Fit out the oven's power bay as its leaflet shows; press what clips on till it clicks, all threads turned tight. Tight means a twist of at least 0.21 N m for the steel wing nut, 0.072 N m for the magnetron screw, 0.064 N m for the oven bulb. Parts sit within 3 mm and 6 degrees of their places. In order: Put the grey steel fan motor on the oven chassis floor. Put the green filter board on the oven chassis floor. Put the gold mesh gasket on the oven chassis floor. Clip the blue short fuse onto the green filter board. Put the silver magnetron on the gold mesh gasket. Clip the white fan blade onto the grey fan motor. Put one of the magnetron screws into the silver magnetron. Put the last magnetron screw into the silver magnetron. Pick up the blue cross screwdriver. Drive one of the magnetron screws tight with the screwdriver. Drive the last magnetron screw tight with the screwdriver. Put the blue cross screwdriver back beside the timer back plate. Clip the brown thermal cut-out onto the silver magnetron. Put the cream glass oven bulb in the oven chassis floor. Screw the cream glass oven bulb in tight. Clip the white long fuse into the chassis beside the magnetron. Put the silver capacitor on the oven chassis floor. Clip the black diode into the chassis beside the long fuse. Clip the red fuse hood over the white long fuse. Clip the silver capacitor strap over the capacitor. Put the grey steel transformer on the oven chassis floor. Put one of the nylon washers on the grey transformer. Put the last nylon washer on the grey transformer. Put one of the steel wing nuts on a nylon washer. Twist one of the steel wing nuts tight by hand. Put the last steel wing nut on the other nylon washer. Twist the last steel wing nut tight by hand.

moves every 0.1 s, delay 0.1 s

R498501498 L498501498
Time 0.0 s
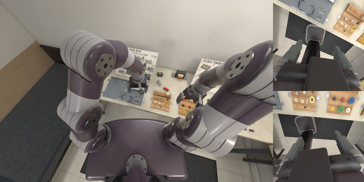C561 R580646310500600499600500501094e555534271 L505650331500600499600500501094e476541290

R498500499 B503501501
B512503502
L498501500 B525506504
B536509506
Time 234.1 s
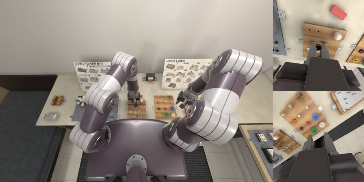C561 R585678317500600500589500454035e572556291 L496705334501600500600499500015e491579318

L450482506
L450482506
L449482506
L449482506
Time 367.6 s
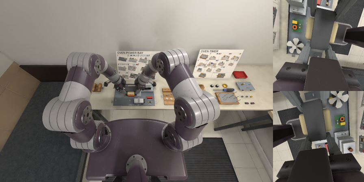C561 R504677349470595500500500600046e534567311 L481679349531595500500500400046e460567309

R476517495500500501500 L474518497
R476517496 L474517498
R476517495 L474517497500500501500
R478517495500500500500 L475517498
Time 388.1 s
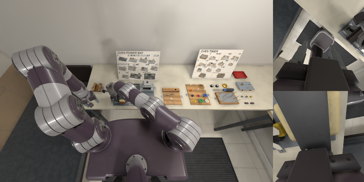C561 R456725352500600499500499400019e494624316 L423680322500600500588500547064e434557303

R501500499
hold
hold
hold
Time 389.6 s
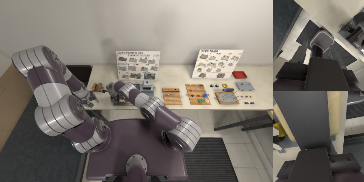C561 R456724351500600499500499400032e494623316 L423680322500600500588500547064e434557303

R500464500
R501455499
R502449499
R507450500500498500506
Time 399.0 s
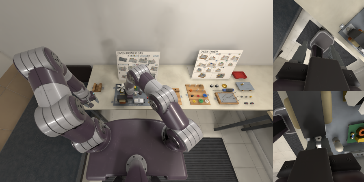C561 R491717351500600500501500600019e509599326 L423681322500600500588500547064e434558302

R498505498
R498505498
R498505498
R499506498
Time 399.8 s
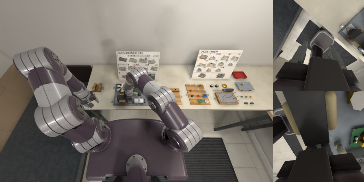C561 R490722351500600500501500600019e507604325 L423681322500600500588500547064e434558302

R501506499
R501506499
R501506499
R501506499
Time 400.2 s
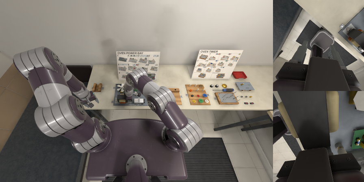C561 R490724351500600500501500600019e507605325 L423681322500600500588500547064e434558302

R501507499
R501505499
hold
R501501499
hold
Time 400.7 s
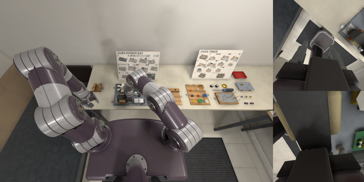C561 R490726351500600500501500600019e507607326 L423681322500600500588500547064e434558302

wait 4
R501501499500500500513
hold
hold
hold
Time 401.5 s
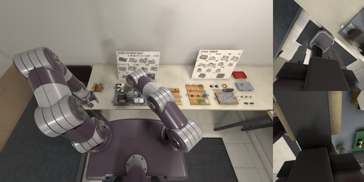C561 R490726350500600500501500600032e507607326 L423681322500600500588500547064e434558302

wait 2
R501496500
R501486500
R504478500500501500500
R514476501500504500500
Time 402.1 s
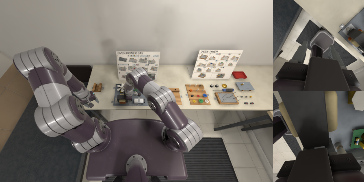C561 R490722351500600500501500600032e507605325 L423681322500600500588500547064e434558302

R523479502500511500500
R528486503500523499500
R530493504499531499489
R534496505499534500500
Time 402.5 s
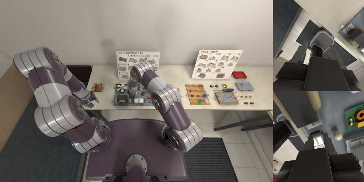C561 R499714352500600500525500597032e513595327 L423681322500600500588500547064e434558303

R538496505500535500500
R540496505500534499500
R541496505500534499500
R541496505500534500500
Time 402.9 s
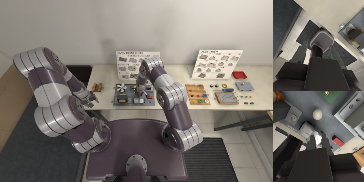C561 R515712354500600500570500571021e523591331 L423681322500600500588500547064e434558302

R541496506500534500500
R541496506500534499500
R541496506500534499500
R540497505500534500500
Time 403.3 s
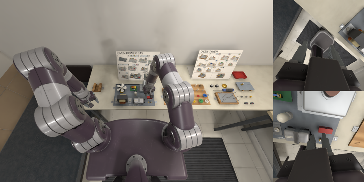C561 R533709357500600500596500527021e536588333 L423681322500600500588500547064e434558302

R541497505500534500500
R541496505500534499500
R541496506500534499500
R540496505500534500500
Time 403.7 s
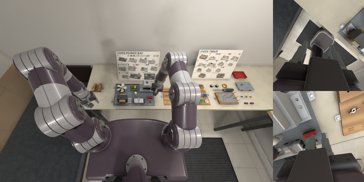C561 R550707360500600500597500476021e549587335 L423681322500600500588500547064e433558302

R540496505500534500500
R540496506500534499500
R540496505500533499500
R539497505500534499500
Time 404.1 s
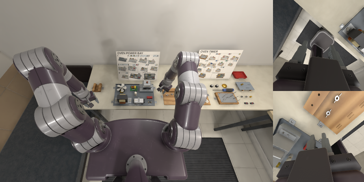C561 R569705362500600500568500426021e564586334 L423681322500600500588500547064e433558302

R537498505500534500500
R533499505500534500500
R530502504500532499500
R531509504500525499500
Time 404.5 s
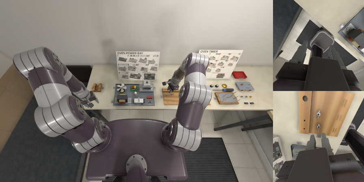C561 R582704365499600500528500404021e572587333 L423681322500600500588500547064e433558302

R529515504500519500500
R521517503501514500500
R512515501501509499500
R504509499501504499500
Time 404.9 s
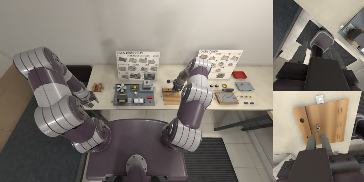C561 R593711366499600500500500400021e580596332 L423681322500600500588500547064e433558302

hold
hold
hold
R500501500500500500500
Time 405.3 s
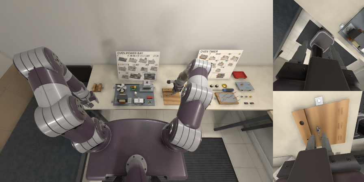C561 R594712366500600500499500400021e580596333 L423681322500600500588500547064e433558302

hold
R500500499
hold
R500503499 Le503500495
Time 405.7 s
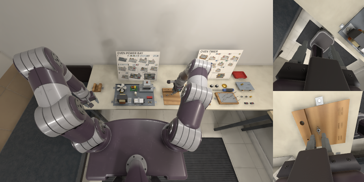C561 R594712366500600500499500400021e580596332 L423681322500600500588500547064e433558302

R500510499
R500515499
R501517499
R500518499
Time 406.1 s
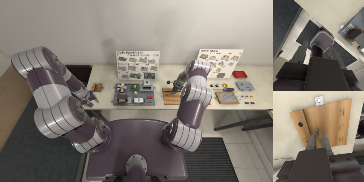C561 R594715366500600500499500400021e580598333 L423679322500600500588500547064e434557301

R500516499
R500513499
R500509499
R500506499500499499500
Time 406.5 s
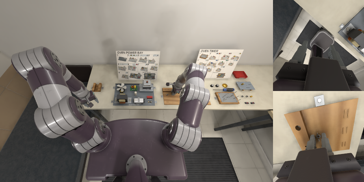C561 R594721366500600500499500400021e581605333 L423679322500600500588500547064e434557301

R500503499
R500502499500500500500
hold
hold
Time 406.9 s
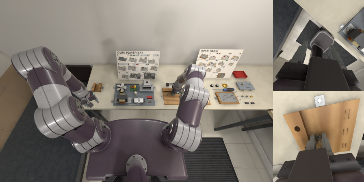C561 R594722366500600500500500400021e580606334 L423679322500600500588500547064e434557301

R500500499500500500479
hold
hold
hold
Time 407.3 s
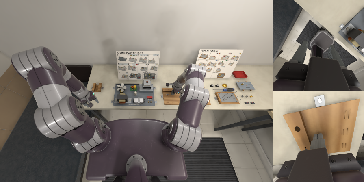C561 R594722366500600500500500400002e581606334 L423679322500600500588500547064e434557301

hold
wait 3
R499500499
hold
R499501499
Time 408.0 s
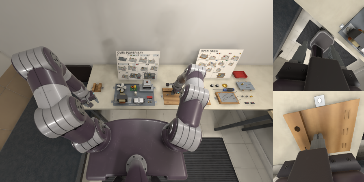C561 R594722366500600500500500400002e580606334 L423679322500600500588500547064e434557301

hold
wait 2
R500498499
R500489499
R497479499
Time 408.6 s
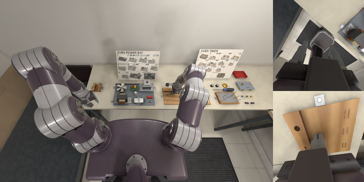C561 R594722366500600500500500400002e580606334 L423679322500600500588500547064e434557301

R484474498
R469474496
R457480495
R449486494
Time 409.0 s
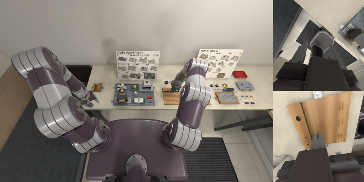C561 R587711365501600500500500400002e575595333 L423679322500600500588500547064e434557301

R446490493
R445491493
R446491493
R446491493
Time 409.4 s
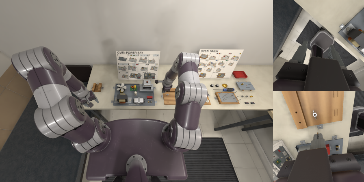C561 R565706363501600500500500400002e560587334 L423679322500600500588500547064e434557301

R445491493
R444492493
R445492493
R446492493
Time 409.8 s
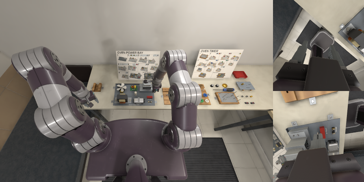C561 R541702361501600500500500400002e544582332 L423679322500600500588500547064e434557301

R445491493
R446491493
R446491493
R445491493
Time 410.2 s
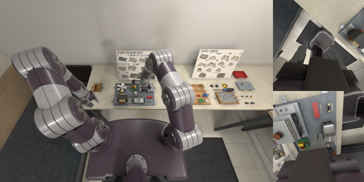C561 R515697358501600500500500400002e524580326 L423679322500600500588500547064e434557301

R445491492
R446491493
R446491493
R446492492
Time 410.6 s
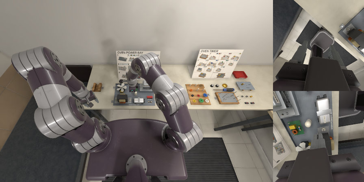C561 R495693355502600500500500400002e514580322 L423680322500600500588500547064e434557301

R445491492500500502500
R445492493
R446497493
R449505493
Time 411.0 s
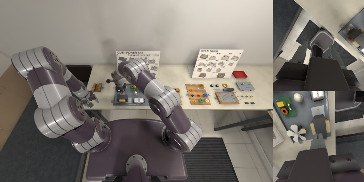C561 R469689353501600500500500400002e500586316 L423679322500600500588500547064e435557302

R459523494500500501500
R473540495
R487547497
R496545499
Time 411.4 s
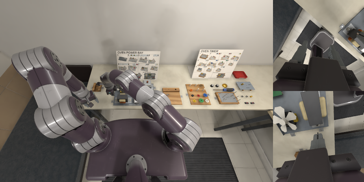C561 R454698351501600500500500400002e494599314 L423680322500600500588500547064e435557302

R500537499
R501527499
R501514499
hold
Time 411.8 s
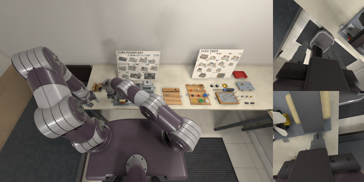C561 R453714351500600500499500400002e493614314 L423679322500600500588500547064e435557301

R501501500
hold
hold
hold
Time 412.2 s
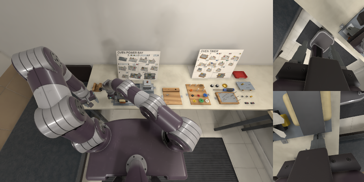C561 R453715351500600500499500400002e493615314 L423680322500600500588500547064e435557301

hold
hold
R501500499
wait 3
R503501500
R505502500
R506502500
R506502500
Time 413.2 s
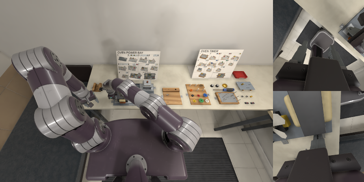C561 R454715351500600500499500400002e493615315 L423680322500600500588500547064e435557301

R506502500
R506502500
R505502500
R503503500
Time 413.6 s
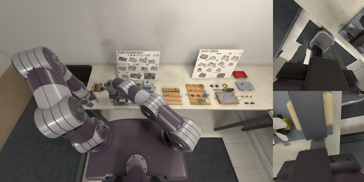C561 R456716351500600500499500400002e494614316 L423680322500600500588500547064e435557301

R501505499
R501505499
R501505499
R501500499
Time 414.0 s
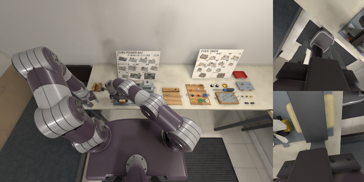C561 R456717352500600500500500400002e494615316 L423679322500600500588500547064e435557302

hold
hold
hold
hold
hold
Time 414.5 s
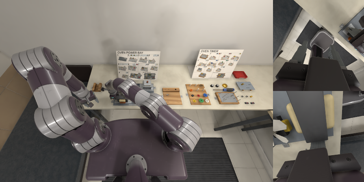C561 R456717352500600500500500400002e494615316 L423680322500600500588500547064e435557301

hold
R501501499
hold
R500501500
hold
R500501499
hold
R501502499
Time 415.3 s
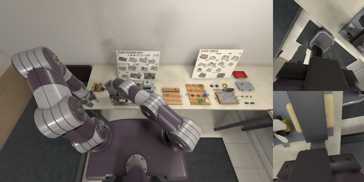C561 R456717352500600500500500400002e494615316 L423679322500600500588500547064e435557302

R501503499
R501504500
R501505499
R501506499
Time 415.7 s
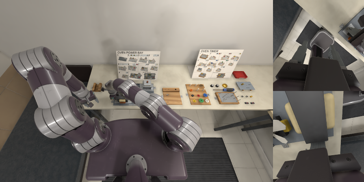C561 R456718352500600500500500400002e494616316 L423680322500600500588500547064e435557302

R501505499
R501503500
R501500499
R501500500
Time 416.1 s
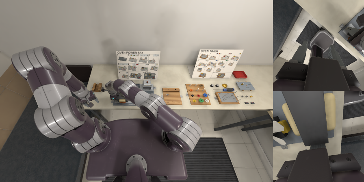C561 R456719352500600500499500400002e494618316 L423679322500600500588500547064e435557302

hold
hold
hold
hold
R501500500500500500510
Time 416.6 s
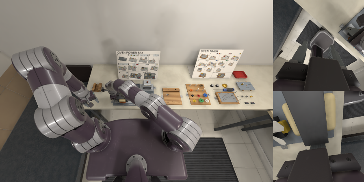C561 R456719352500600500499500400002e494618316 L423679322500600500588500547064e435557302

R501500500500500500509
hold
R501501499
R501500499500500499500
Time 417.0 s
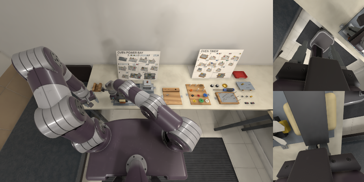C561 R456719352500600500499500400011e494618316 L423680322500600500588500547064e435557301

R500497498500500496500
R500494498500500493500
R500495499500500492500
R501497499500496493500
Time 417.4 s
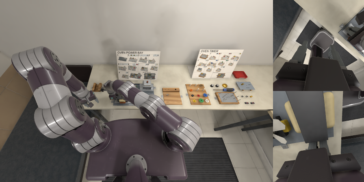C561 R456718352506600500499500400011e493620315 L423679322500600500588500547064e435557301

R502499499499483497500
R501499499497468499500
R501500499495455500500
R501501499494447500500
